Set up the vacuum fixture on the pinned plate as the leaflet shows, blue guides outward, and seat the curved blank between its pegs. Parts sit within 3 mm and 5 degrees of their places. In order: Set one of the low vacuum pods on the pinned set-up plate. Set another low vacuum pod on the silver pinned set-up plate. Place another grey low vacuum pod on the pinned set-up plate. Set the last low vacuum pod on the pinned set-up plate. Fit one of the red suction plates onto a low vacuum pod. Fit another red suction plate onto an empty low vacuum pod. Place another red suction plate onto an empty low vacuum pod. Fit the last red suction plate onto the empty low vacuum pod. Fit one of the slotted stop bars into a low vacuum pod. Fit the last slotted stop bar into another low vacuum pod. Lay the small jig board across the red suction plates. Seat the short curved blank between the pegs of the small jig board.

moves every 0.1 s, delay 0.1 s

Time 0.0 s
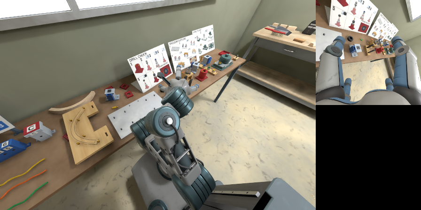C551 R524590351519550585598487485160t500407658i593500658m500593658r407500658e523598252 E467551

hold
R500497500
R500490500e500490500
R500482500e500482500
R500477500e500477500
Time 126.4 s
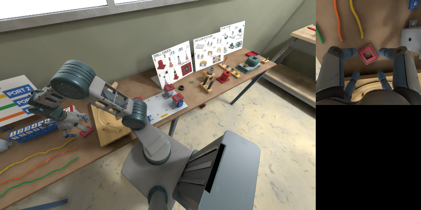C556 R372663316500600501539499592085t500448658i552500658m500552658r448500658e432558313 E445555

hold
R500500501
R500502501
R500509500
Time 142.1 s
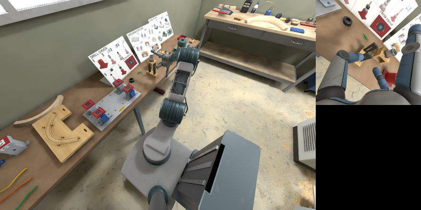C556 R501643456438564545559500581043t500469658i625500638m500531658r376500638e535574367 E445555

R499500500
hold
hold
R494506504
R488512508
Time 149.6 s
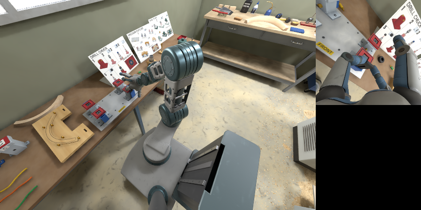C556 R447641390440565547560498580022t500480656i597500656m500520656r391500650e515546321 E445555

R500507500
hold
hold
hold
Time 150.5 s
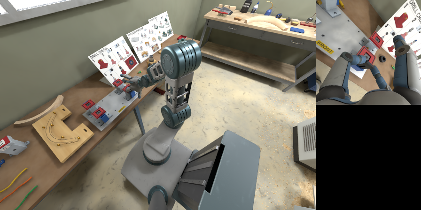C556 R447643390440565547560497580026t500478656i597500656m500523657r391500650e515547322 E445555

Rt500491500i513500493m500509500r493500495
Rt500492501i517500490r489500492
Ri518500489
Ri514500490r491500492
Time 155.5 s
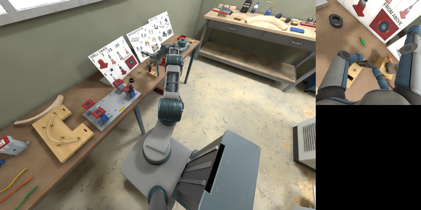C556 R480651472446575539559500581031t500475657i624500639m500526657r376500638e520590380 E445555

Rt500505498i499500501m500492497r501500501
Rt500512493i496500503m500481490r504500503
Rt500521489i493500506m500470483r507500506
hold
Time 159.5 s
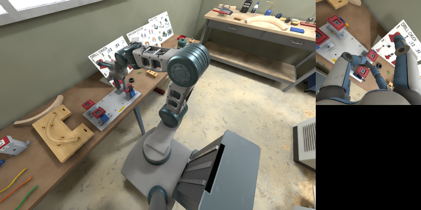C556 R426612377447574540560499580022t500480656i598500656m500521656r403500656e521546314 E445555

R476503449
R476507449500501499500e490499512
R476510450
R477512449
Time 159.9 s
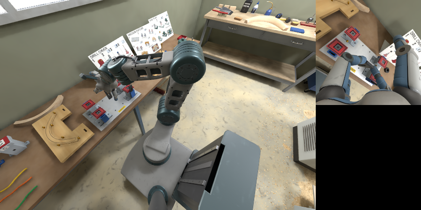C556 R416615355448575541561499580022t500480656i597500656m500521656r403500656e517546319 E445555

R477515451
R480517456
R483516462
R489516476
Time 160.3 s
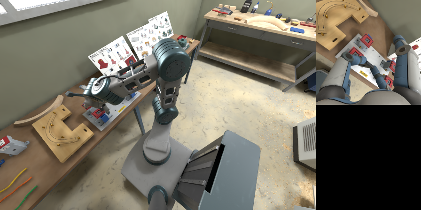C556 R407621336448575541561499580022t500480656i597500656m500521656r403500656e504546320 E445555

R495515489
R499509497
R500503499499499500500
hold
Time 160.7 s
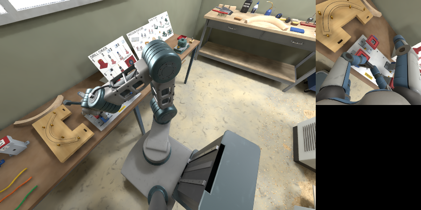C556 R406626333448575540560499580022t500480656i597500656m500521656r403500656e500546319 E445555

hold
hold
hold
R501503501
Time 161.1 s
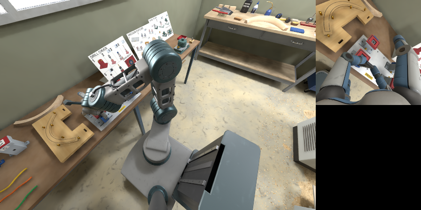C556 R406626333448575540560499580022t500480656i597500656m500521656r403500656e501546319 E445555

R501508501
R501510501501501500500
R500509500
hold
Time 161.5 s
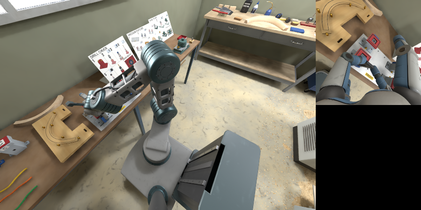C556 R406630334448575541561499579022t500480656i597500656m500521656r403500656e499546318 E445555

hold
R500500500
R500500500
R500501500
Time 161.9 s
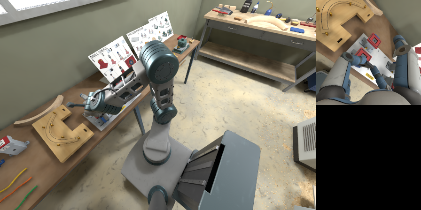C556 R406630334448575541561499580022t500480656i597500656m500521656r403500656e498546318 E445555

R500508500
R500516500
R500521500
R501522500
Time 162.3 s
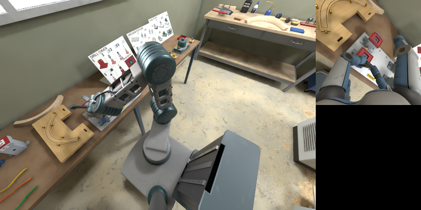C556 R406636334448575541561499579022t500480656i597500656m500521656r403500656e495547317 E445555

R501519500
R500513500t500516492
R500506500
hold
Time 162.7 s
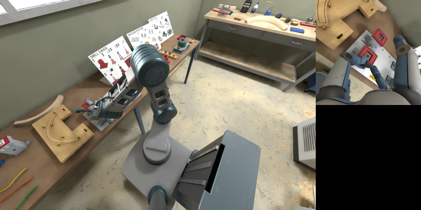C556 R406642334448575541561499579022t500480656i597500656m500521656r403500656e491548315 E445555

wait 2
Rt500513494m500477487
R500499500t500504498m500492496
Rt500499500m500501500
Rt500497500m500503500
Rt500495500m500505500
Rt500491500i513500493m500508500r487500493
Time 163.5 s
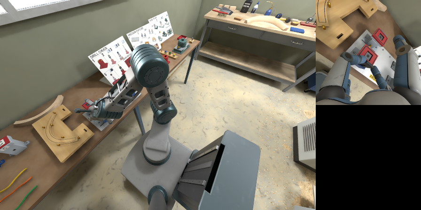C556 R406642334448575541561499580027t500477656i597500656m500523657r403500656e492548315 E445555

Rt500492501i515500492m500508501r485500491
Ri519500488m500505501r485500491
Ri517500488r486500490
Rr488500491
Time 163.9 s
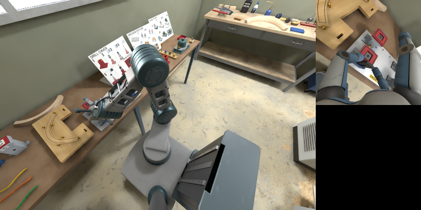C556 R406642334448575541561499580043t500469657i613500647m500531657r389500648e492548315 E445555

Ri508500493m500501500r490500492
Ri504500496r493500494
hold
Ri502500499
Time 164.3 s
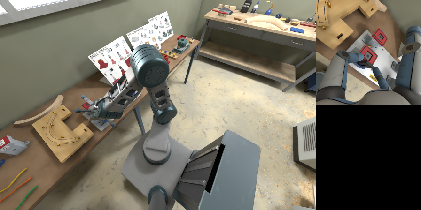C556 R406642334448575541561499580044t500469657i623500639m500531657r378500639e492548315 E445555

hold
R500499500
R504494497
R509487493t500496500m500504500
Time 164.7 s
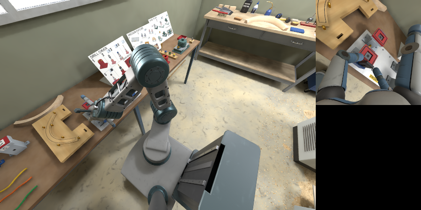C556 R406642334448575541561499580044t500469657i624500638m500532657r376500638e493547316 E445555

R513479490t500484500m500516500
R513473490t500474500m500527500
R509465493t500465500m500536500
R504457497500500500500t500464500m500539500e518499517
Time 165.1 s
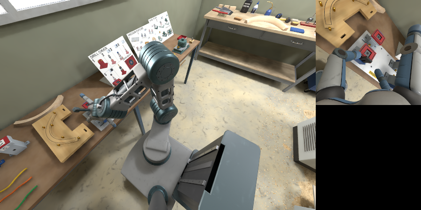C556 R411632330448575541561499580080t500450658i624500638m500549658r376500638e502546319 E445555

R500452499t500475500m500530500e512500520
R498451501t500483499
R499451500m500508499
R500450500t500496500
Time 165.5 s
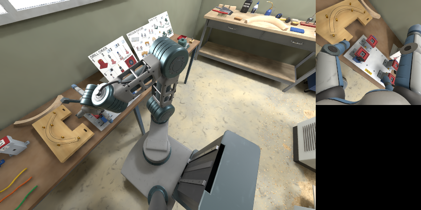C556 R412612329447575540560499580146t500418657i624500638m500583658r376500638e507547325 E445555

R499452500
R499455500
R499464500
R499474500e493499491
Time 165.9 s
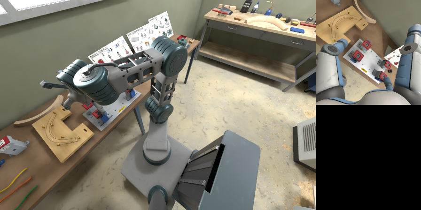C556 R412592329447575540560500580150t500415658i624500638m500585658r376500638e504546325 E445555

R499486500e497499492
R500495500
hold
hold
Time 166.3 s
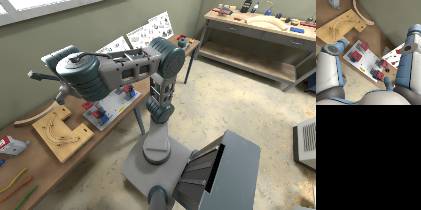C556 R411587329448575541560499580150t500415658i624500638m500585658r376500638e503546323 E445555

hold
hold
R497501499501498499500
R492502498502496497500
R487503497503493495500
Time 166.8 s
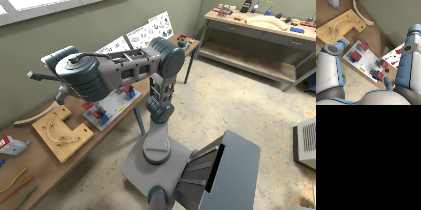C556 R411587329448575540559497581150t500415658i624500638m500585658r376500638e502546322 E445555

R483505496505491494500
R479506495506489493500
R475507494507486491500
R470509493508484490500
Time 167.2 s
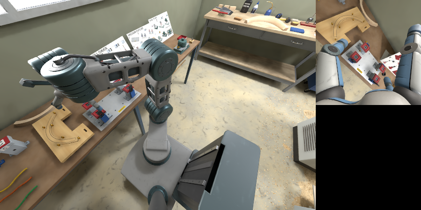C556 R403589327450577539546486588150t500415658i624500638m500585657r376500638e494546319 E445555

R467512492509482489500
R464514491510479487500
R461515491510477486500e460503492
R458517491510476486500e458503491
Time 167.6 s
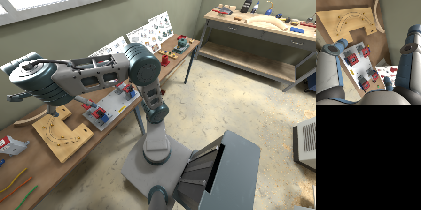C556 R388595324454582536515467593150t500415658i624500638m500585657r376500638e478547315 E445555

R456520490510474485500e456505488
R457522490510472484500e454507487
R456524491510470484500e454508487
R455526491509469484500e452510487
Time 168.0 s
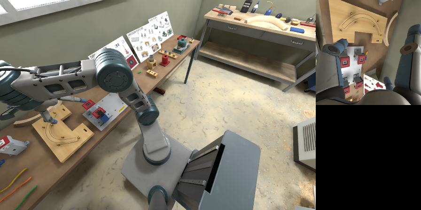C556 R370604319462587531469456584150t500415658i624500638m500585657r376500638e458550309 E445555

R456528491508468484500e452513488
R458529492508467484500e452512487
R460530493507467485500
R463531493505466485500
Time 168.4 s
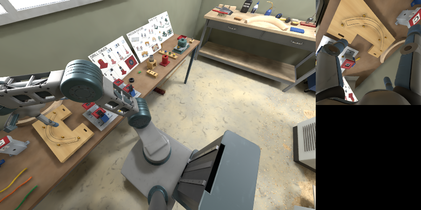C556 R352616316471592525424462553150t500415658i624500638m500585657r376500638e436556304 E445555

R467532494504466486500e457516491
R470532495504467487500e461516490
R474532494503467487500e464517490
R478531496501468488500e467518493
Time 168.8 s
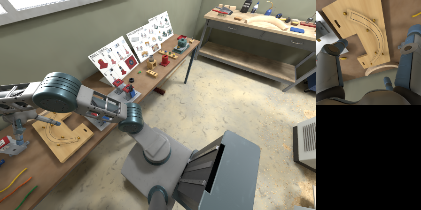C556 R338630313481597518402480506150t500415658i624500638m500585657r376500638e418564300 E445555

R482530497500469489500e471518495
R486528497500471490500e474519494
R489527496499472491500e479517494
R492526497498474492500e481516496
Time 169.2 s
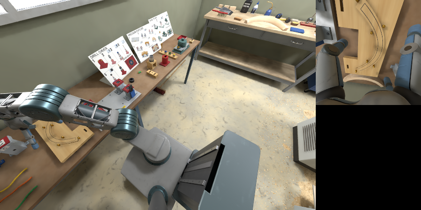C556 R331643311492599512408497461150t500415658i624500638m500585657r376500638e406572297 E445555

R494523498498477494500e484515497
R496520498498479495500e487514497
R498518498498482495500e489513497
R500515499498485496500e491510498
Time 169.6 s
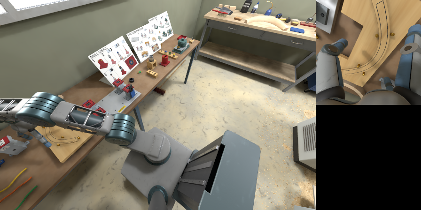C556 R329653310498600507426503432150t500415658i624500638m500585657r376500638e400578296 E445555

R500513499498488497500e494508498
R500509499498490498500e495507498
R501507499499493498500
R501504500500496499500
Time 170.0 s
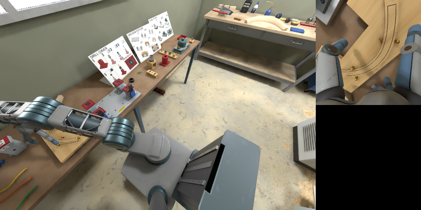C556 R329658309502600504440504420150t500415658i624500638m500585657r376500638e398582295 E445555

R500501500500499500500
hold
hold
R500509501
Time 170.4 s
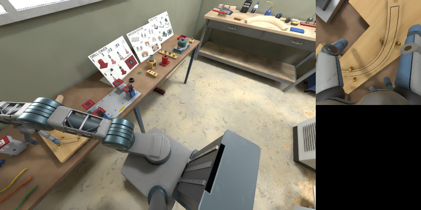C556 R329659309503600504441504419150t500415658i624500638m500585657r376500638e397582295 E445555

R501518501
R501525501
R501526501
R501522501
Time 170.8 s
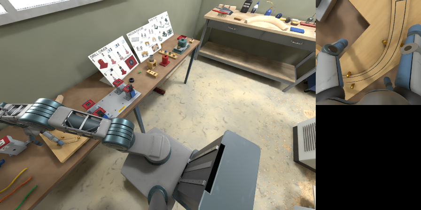C556 R329668309503600504441505419150t500415658i624500638m500585657r376500638e396584296 E445555

R500515501
R501509501i499500500
R501506502r502500502
Rt500512500i496500504m500488500r503500503
